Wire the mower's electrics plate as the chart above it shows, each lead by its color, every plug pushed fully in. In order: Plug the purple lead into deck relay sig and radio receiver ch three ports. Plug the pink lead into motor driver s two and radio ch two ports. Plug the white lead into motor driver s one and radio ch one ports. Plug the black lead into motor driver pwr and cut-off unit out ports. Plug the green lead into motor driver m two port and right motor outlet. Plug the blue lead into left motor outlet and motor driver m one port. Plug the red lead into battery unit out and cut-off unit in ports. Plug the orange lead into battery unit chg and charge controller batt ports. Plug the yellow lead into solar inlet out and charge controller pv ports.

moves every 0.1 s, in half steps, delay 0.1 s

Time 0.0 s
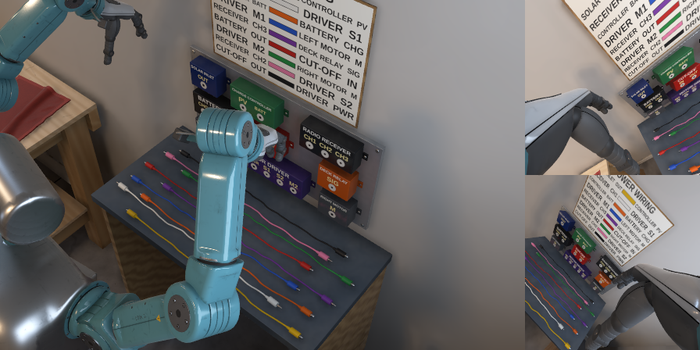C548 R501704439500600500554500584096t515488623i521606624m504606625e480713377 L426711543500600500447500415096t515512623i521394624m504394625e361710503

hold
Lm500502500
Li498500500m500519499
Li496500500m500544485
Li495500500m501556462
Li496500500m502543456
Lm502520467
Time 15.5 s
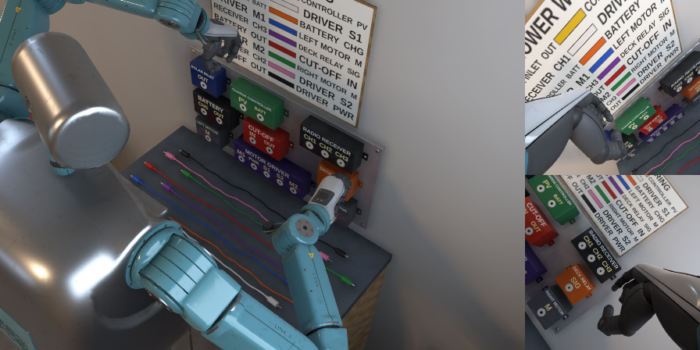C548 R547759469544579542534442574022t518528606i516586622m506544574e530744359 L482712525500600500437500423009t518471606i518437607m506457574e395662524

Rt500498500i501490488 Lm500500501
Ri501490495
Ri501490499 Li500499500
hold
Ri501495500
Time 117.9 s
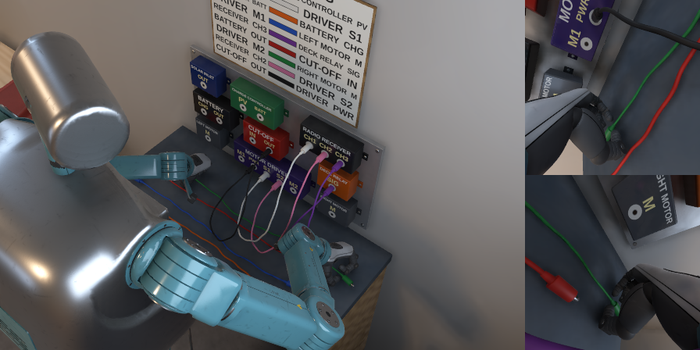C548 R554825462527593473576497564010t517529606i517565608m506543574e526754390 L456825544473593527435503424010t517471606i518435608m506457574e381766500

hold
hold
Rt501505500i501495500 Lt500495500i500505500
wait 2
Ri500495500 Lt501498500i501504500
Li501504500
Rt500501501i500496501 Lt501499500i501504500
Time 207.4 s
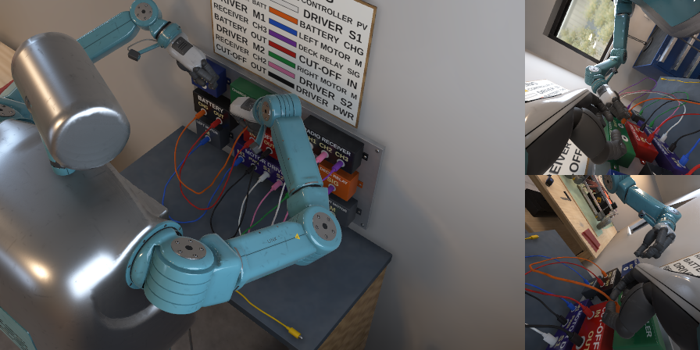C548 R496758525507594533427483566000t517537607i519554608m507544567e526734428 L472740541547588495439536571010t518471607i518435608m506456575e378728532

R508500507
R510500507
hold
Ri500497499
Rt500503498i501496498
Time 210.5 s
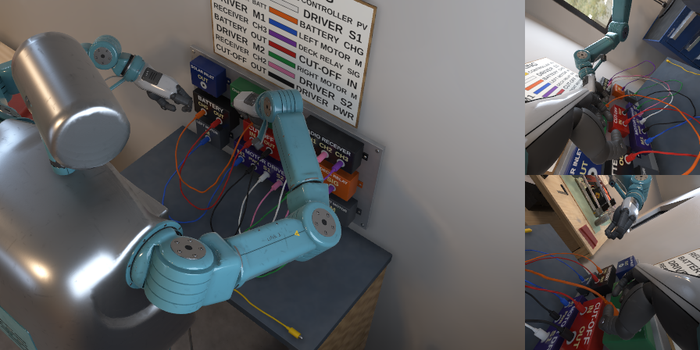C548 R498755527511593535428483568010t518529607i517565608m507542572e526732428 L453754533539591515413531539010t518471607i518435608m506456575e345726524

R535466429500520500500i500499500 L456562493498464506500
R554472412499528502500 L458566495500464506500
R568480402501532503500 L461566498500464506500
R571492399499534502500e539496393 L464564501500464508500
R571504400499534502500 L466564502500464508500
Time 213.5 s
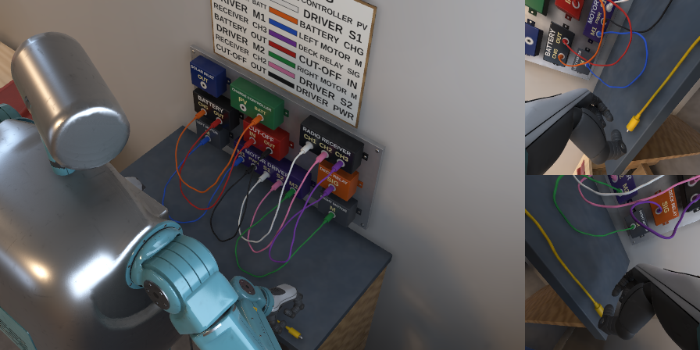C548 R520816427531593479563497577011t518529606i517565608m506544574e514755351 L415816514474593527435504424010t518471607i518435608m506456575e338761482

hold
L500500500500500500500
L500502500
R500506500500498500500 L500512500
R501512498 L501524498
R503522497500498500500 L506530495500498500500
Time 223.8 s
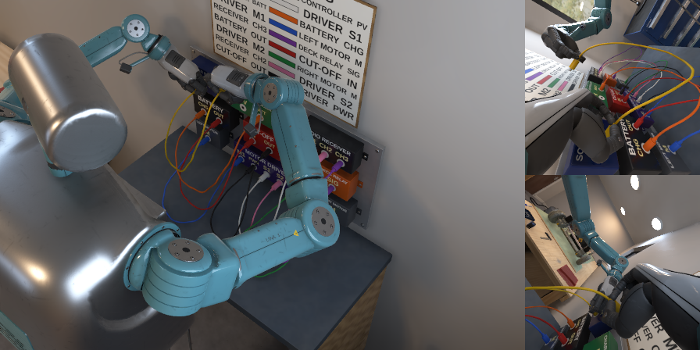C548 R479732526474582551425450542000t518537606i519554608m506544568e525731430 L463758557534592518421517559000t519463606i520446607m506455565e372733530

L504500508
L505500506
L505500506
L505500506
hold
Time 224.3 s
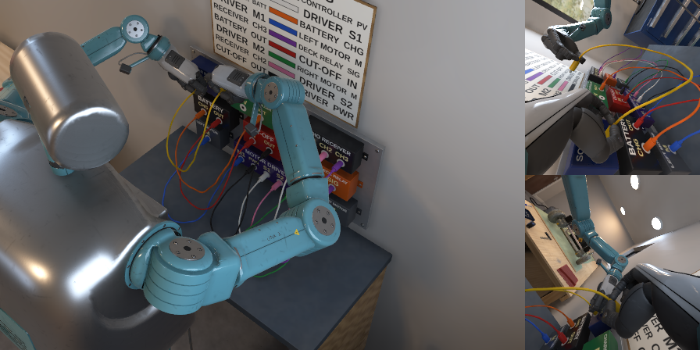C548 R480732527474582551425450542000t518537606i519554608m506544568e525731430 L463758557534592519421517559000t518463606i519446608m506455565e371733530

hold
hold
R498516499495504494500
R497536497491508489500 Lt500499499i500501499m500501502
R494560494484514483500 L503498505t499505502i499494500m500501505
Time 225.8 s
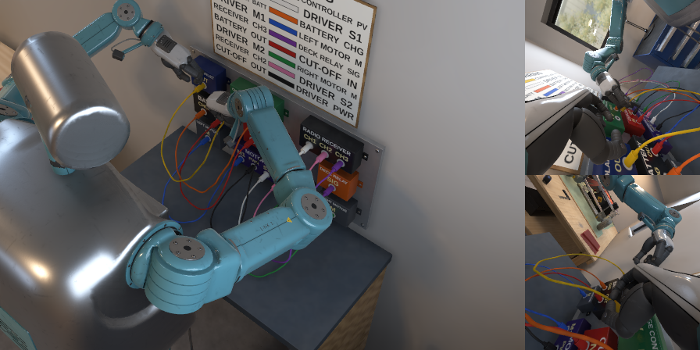C548 R482758531509594534427483566000t518537606i519554608m506544568e522730434 L463743550546589501433534566010t518471607i518435608m506456574e370731530

R506500508 L509476490486514490500
L506486494492508493500
R503500503 L503494497497504497500
hold
L500500500
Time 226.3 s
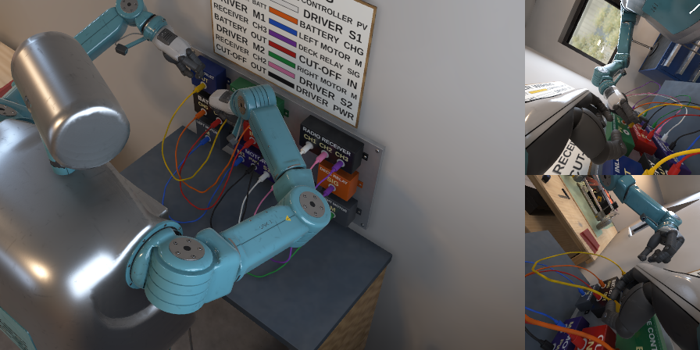C548 R484758532509593534427483566000t518537606i519554608m506544568e521730435 L465738547552585490442544568010t518471607i518435608m506456574e376731531

hold
hold
hold
R500498500496500505500
R502498501491502508500
R504496501484502512500
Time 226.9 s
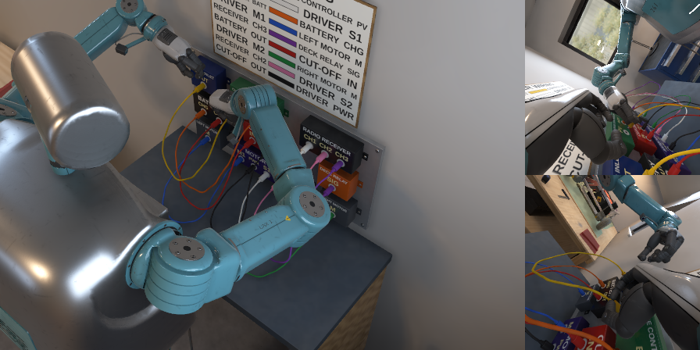C548 R483758532508594533427482566000t518537606i519554608m506544568e521729435 L465738547552585490442544568010t518471607i518435608m506456574e376731531

R504496499480502517500
R504496499483502516500
R502496501488502511500
R500498500494500505500
R500500500497500501500
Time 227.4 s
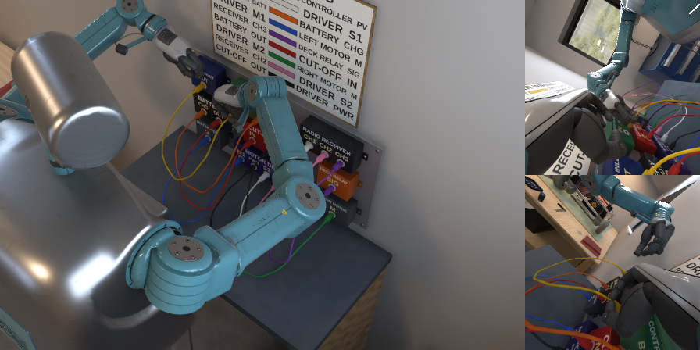C548 R484757532497598520430484570000t518537606i519554608m506544568e519727439 L465738547552585490442544568010t518471607i518435608m506456574e376731531

hold
hold
hold
R501500503
R505500506
R506500506501500498500
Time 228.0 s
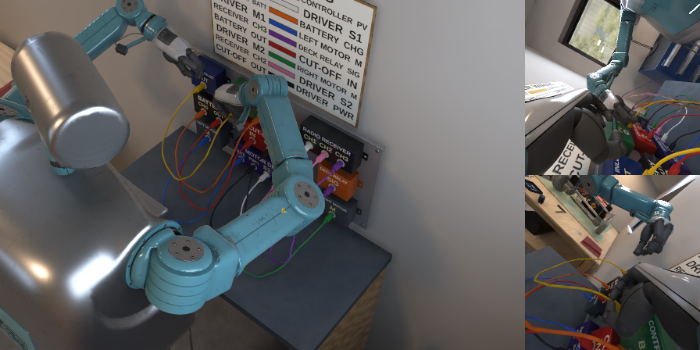C548 R484757532496598519430484570000t518537606i519554608m506544568e518727439 L465738547552585490442544568010t518471607i518435608m506456574e376731531

R508502509
R508502509
R508500509
R508500507
R508500507
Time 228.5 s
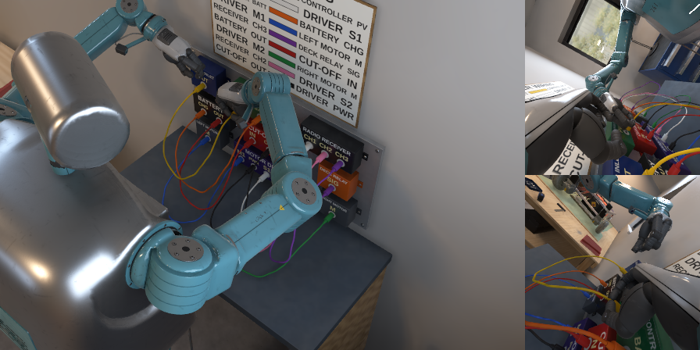C548 R486758534497598519430484570000t518537606i519554608m506544568e517726441 L465738547552585490442544568010t518471607i518435608m506456574e376731531

R508500507
R506500506
R507500504
hold
Rt500503499i500497498
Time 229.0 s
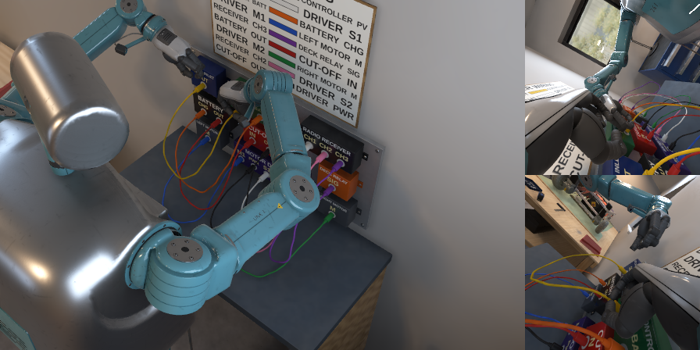C548 R487758535497598519430484570000t518537606i520554608m506544568e516725442 L465738547552585490442544568010t518471607i518435608m506456574e376731531

Ri500496498m500500499
Rt500504499m500500498
hold
R507502504503502499500m500500498
R506504506506502495500
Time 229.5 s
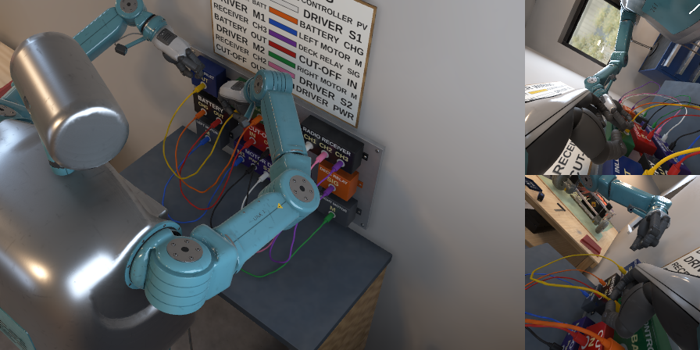C548 R487757535497598519430484570000t518537606i519554608m506544566e516725442 L465738547552585490442544568010t518471607i518435608m506456574e376731531

R508506507509504492500
R510506507511506491500
R514504509509506492500
R520504510
R522502511
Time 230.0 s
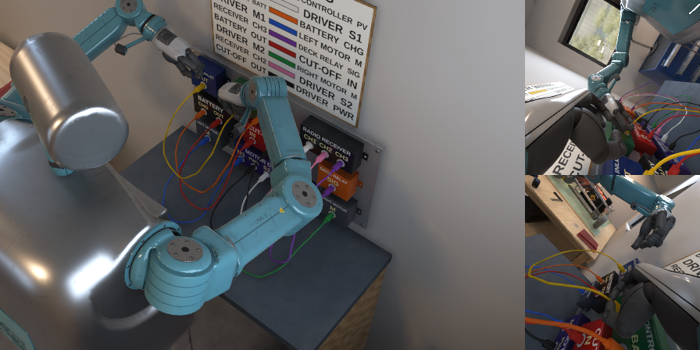C548 R487758536503597526431483570000t518537606i519554608m506544565e518727440 L464738547552585490442544568010t518471607i518435608m506456574e376731531

R524502512
R524502512
R522502511
R518502510
R513502506
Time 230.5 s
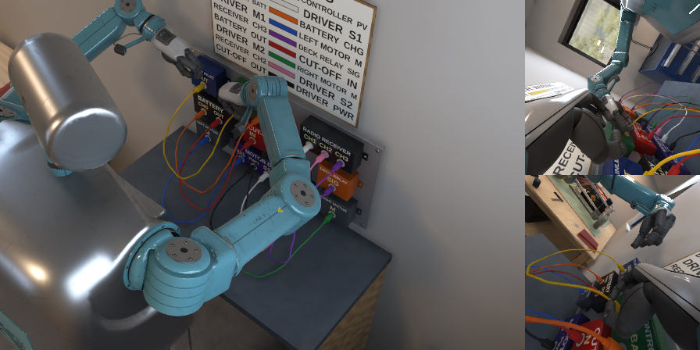C548 R487758536503597526431484570000t518537606i519554608m506544565e517727440 L464738547552585490442544568010t518471607i518435608m506456574e376731531

R509502505
R507502504
hold
hold
Rm500500499 L483506501499492497500
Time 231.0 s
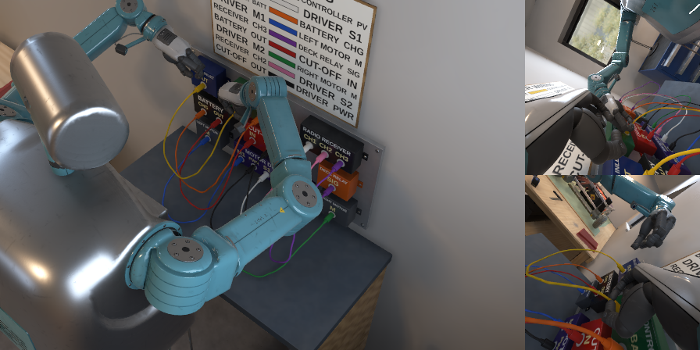C548 R487758536504596526431483571000t518537606i519554608m506544565e518727440 L465738547552585490442544568010t518471607i518435608m506456574e376731531

Rt500501499i500500498m500500502 L463512499497484497500e432510489
R507500504t500495501i499506499 L432522498497472497500
R506496502t500492502i499510500m500499508 L410530499496462499500
R501484496t500491503i499510501m500500505 L398532504499460504500
R495472488502500501500t499495500i498510501m500501504e518486491 L403530508501462509500
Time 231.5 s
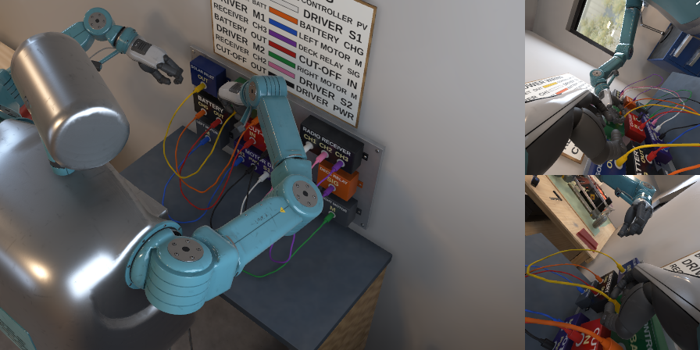C548 R488758536504596526431484571005t518532607i518560607m506543570e518727440 L448743547555584501428546552010t518471607i518435608m506456574e354733525

R497464470503500503500i499504500m500500502 L433522506503474509500
R510458453504500508500i500501500m500500503 L461514505501486509500
R535460435507502513500t500500499i500498500m500500502 L475510507501490509500
R554466420508502515500m500500502 L474508509502490507500
R565474411510504514500i500499500 L475508507502492507500
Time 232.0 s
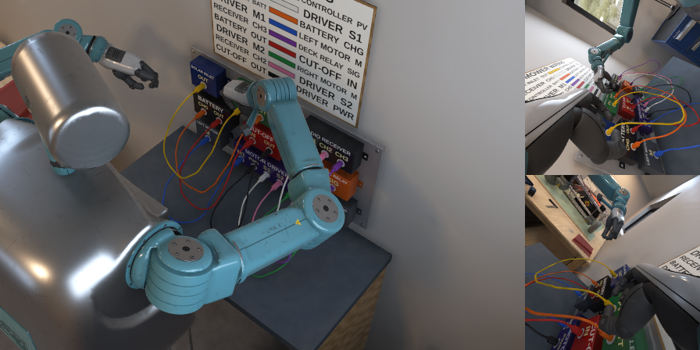C548 R492747525498595531433476571011t517529606i518565608m506544574e527726431 L434748549546588513416539537010t518471607i518435608m506456574e333723517

R569480406509504513500 L475508507503492509500
R569488404507504511500 L474508509503492509500
R569496404506506508500 L474508509503492509500
R568504404503508505500 L476508509505492510500
R568508404501510503500 L476506509505492510500
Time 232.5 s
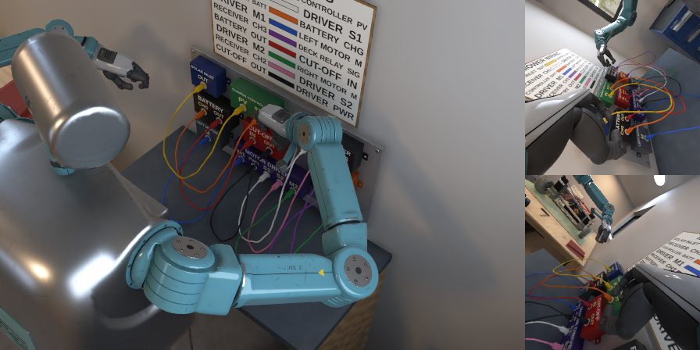C548 R510744500491592538440465572010t517529606i518565608m506544574e540731403 L426750551538590519411531532010t518471607i518435608m506456574e328714515

R568512404500510500500e512484387 L478506510505492510500
R568516404497510497500 L482506509503494509500
R567518406495512494500 L485504508504494508500e498454499
R567518406495514490500e494480439 L483504507504494508500e499456497
R569518406493516487500e490452398 L486502506505496506500e499468497
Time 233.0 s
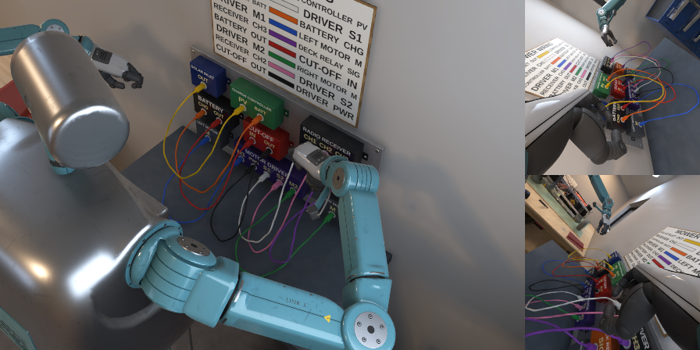C548 R528747475498593538447467578010t517529606i518565608m506544574e542727373 L421751554529592525406523527010t518471607i518435608m506456574e326701514

R566520407494518486500 L490502505503496505500
R568514410493518481500 L491502503
R561516418491516481500 L493504502501498504500
R546510439493514483500 L495502503
R531506461493510487500
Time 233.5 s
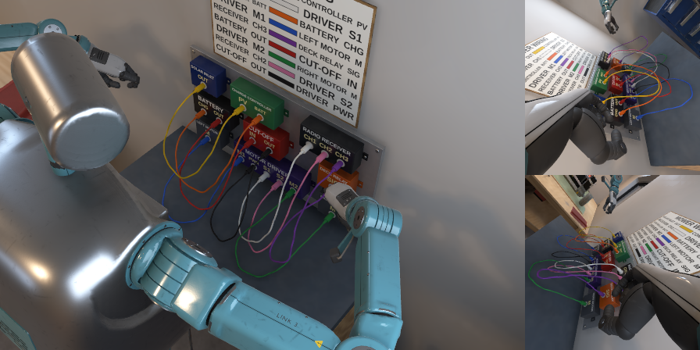C548 R547751451518593531455479587010t517529606i518565608m506544574e538711348 L418752555525593527405518525010t518471607i518435608m506456574e325696514

R515504479 L499500502
hold
hold
hold
hold
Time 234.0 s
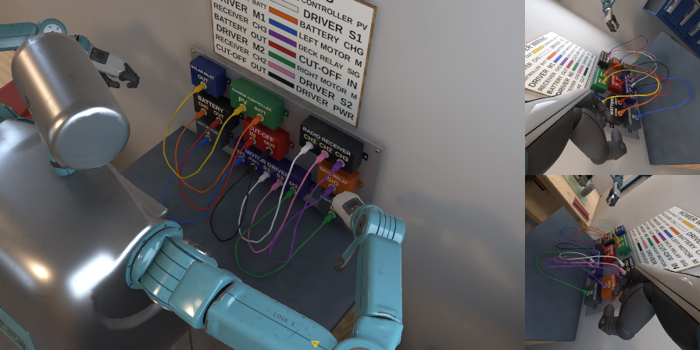C548 R550752447522593529457483589010t517529606i518565608m506544574e536705344 L418752555525593527405518525010t518471607i518435608m506456574e325695514

hold
hold
hold
hold
hold
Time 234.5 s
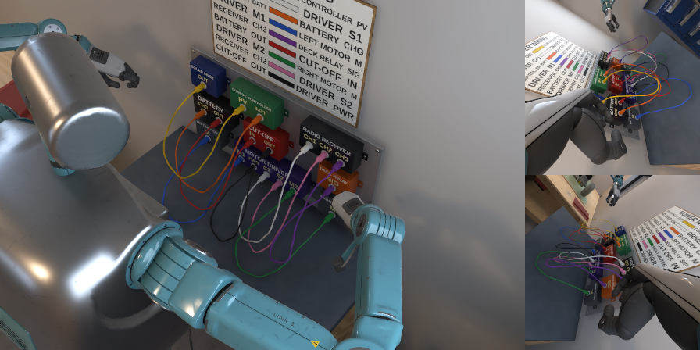C548 R550752448522593529457483589010t517529606i518565608m506544574e536705344 L418752555525593527405518525010t518471607i518435608m506456574e325695514

done
